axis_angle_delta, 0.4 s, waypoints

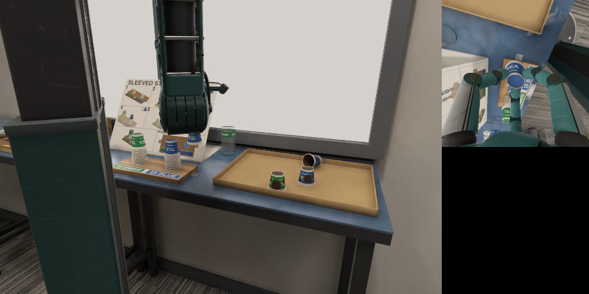R 164 267 147, 1 0 -100, -87 -50 -1, 30, tips 0 -24 152, 20 12 152, -20 11 152. Base. Camera -27 -532 356, 31 90 -31, 94 -33 -1

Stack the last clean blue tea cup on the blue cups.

position: -5.2 3.3 1.9; rotation: 0.00 0.01 1.00 16.3; gripper: 1.5; thumb: 0.0 0.4 -0.2; index: -0.6 -0.3 -0.2; middle: 0.5 -0.3 -0.2
base: 0.0 0.0 0.0
